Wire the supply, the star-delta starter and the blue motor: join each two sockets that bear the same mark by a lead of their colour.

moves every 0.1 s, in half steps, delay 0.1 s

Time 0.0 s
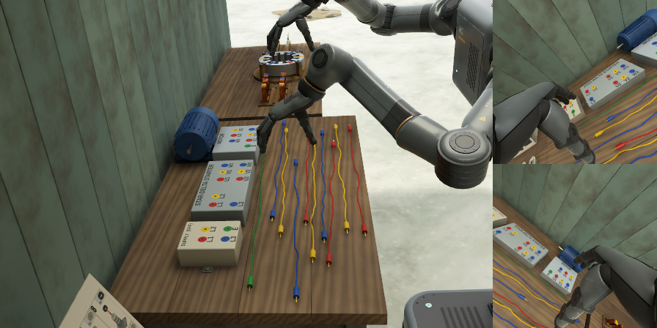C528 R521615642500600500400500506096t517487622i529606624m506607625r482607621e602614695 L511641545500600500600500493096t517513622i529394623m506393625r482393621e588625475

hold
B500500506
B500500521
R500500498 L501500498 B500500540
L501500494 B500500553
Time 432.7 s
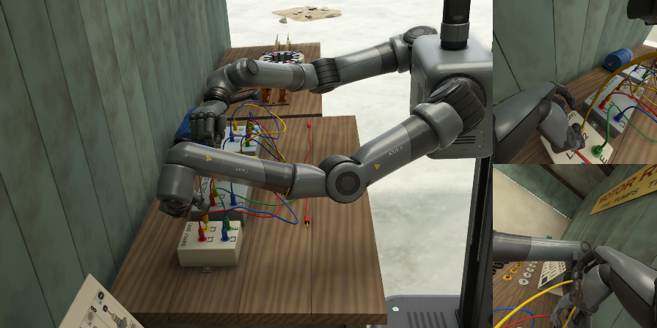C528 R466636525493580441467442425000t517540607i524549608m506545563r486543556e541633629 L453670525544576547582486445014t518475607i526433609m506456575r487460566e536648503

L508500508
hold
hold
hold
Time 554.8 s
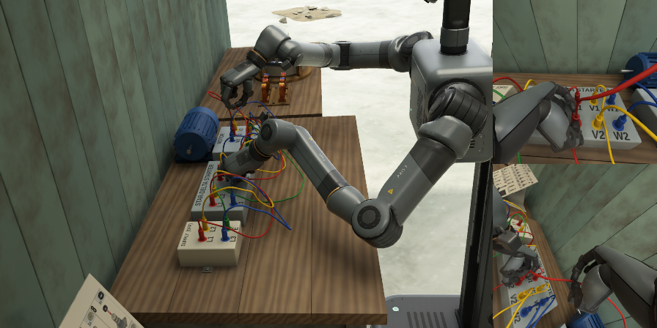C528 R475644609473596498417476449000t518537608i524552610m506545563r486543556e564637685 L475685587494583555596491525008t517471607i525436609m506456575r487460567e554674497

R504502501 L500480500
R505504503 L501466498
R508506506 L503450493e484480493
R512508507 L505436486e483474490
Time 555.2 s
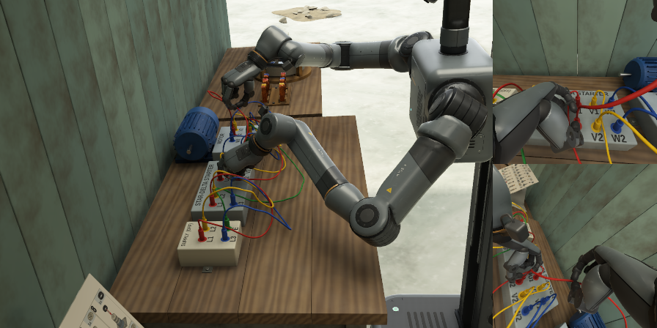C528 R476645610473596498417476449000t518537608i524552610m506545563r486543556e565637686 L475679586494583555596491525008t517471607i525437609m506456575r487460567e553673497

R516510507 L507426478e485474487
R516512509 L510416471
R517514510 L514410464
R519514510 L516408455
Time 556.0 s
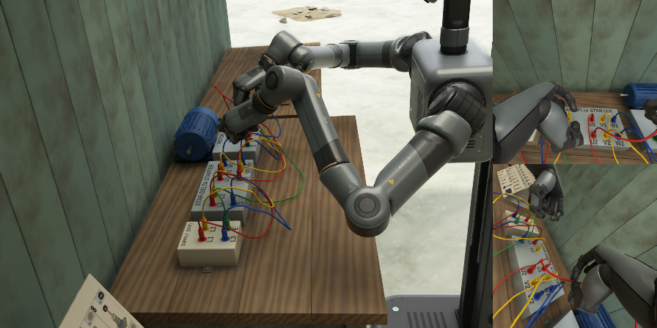C528 R484651614473596498417476449000t518537608i524552610m506545563r486543556e573639692 L482644569494583555596491525008t517471607i525436609m506456575r487460567e548661490

R517514510 L517462451
R514512509 L515476458
R512508506 L512486464
R507506504 L510496473
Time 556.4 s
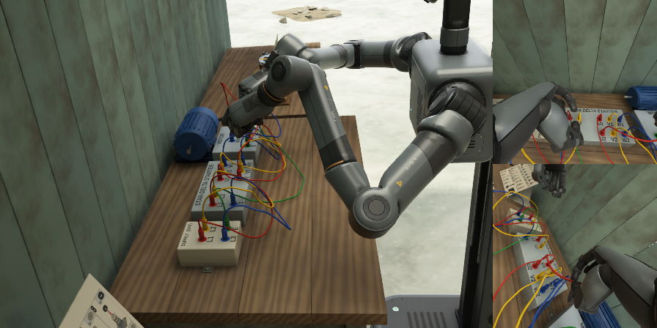C528 R488653616473596498417476449000t518537608i524552610m506545563r486543556e577640694 L485636559494583555596491525008t517471607i525436609m506456575r487460567e549659485

R505504505 L508500480
R505504503 L503500487
L503500493
hold
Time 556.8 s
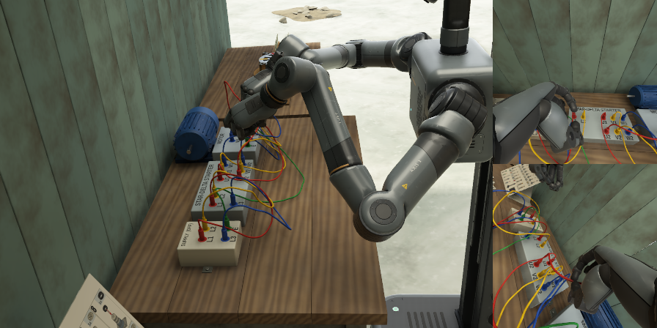C528 R489654617473596498417476449000t518537608i524552610m506545563r486543556e579640695 L486636555494583555596491525008t517471607i525436609m506456575r487460567e552659483

L500500500
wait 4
R502498500
hold
hold
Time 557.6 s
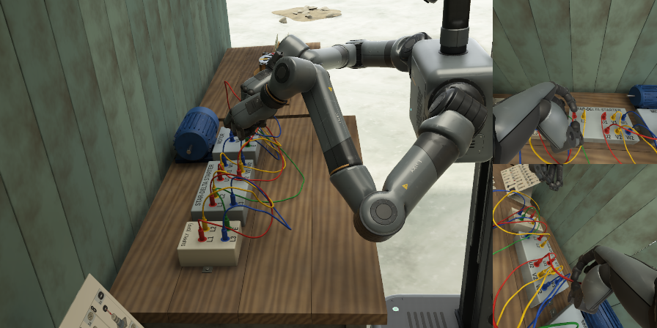C528 R489654617473596498417476449000t518537608i524552610m506545563r486543556e579640695 L487636555494584555596491525008t517471607i525436609m506456575r487460567e552659483

hold
R504508501t501508495i500493494m500500501r500499501
R506516501t500499499i500503498m500499505r500498504
R508522498t500488499i502515499m500500506r500497509
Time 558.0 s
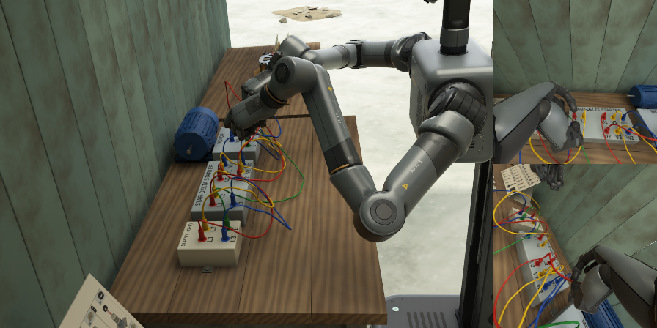C528 R489655617473596498417476449000t518537608i524552609m506545564r486543557e579640695 L487636555494584555596491525008t517471607i525436609m506456575r487460567e552659483

R508524498t500484501i502518500m500498508r500499507
R508522498t500485502i502516501m500499507r500500506
R506514501t500493500i501507500m500500505r500500503
Ri500502500
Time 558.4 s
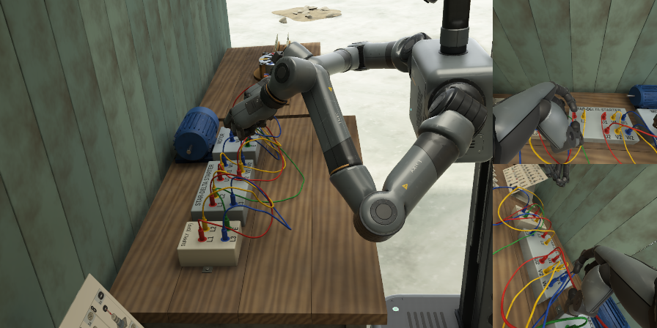C528 R491660616473596498417476449018t518522609i526570609m506543573r487541565e581642696 L487636555494584555596491525008t517471607i525436609m506456575r487460567e552659483

R500498500
R500490500
R500480500
R501460506
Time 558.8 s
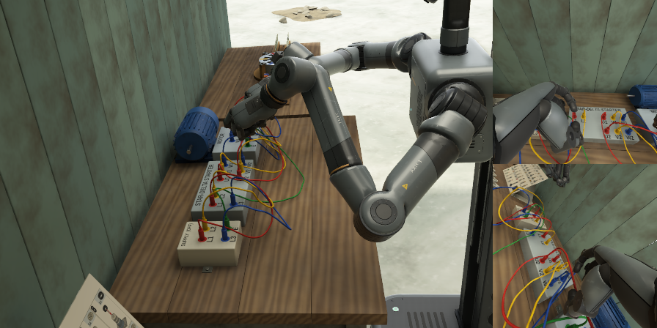C528 R491659617473596498417476449020t518521607i526571609m506544575r487540567e581642696 L487636555494584555596491525008t517471607i525436609m506456575r487460567e552659483

R503440514
R507424531
R512418551
R516426568
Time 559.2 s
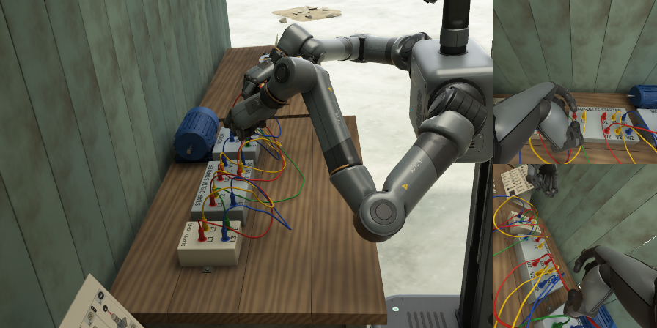C528 R492645622473596498417476449020t518521607i526571609m506544575r487540567e582636698 L486636555494583555596491525008t517471607i525436609m506456575r487460567e552659483

R517438580
R516460576
R513478567e556470518
R509492547e542476511
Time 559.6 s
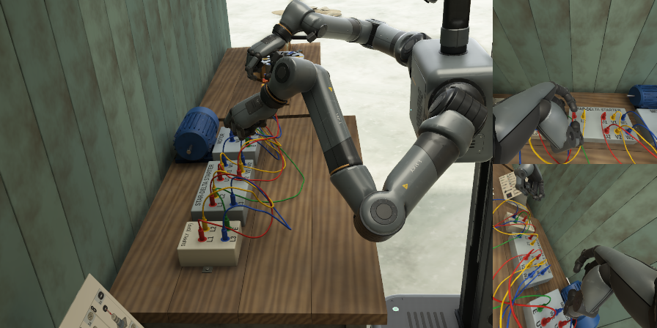C528 R496634638473596498417476449020t518521607i526571609m506544575r487540567e593627703 L487636555494583555597491525008t517471607i525436609m506456575r487460567e552659483

R504498528e524484505
R501500512e509496502
Re502502501
hold
